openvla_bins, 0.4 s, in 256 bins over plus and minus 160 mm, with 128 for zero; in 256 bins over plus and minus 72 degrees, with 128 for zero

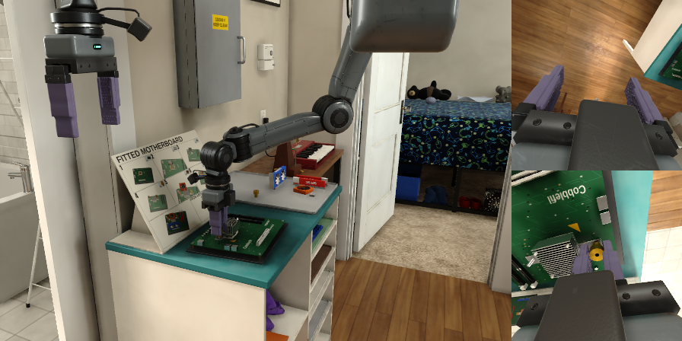R -102 161 1131, 0 96 28, -40 26 -88, 21. L -246 -72 609, 0 96 28, 24 -28 93, 94. Base. Camera 1321, 0 -96 -28

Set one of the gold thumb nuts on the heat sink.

128 128 128 128 213 153 43 128 128 128 128 128 128 255 128 128 128
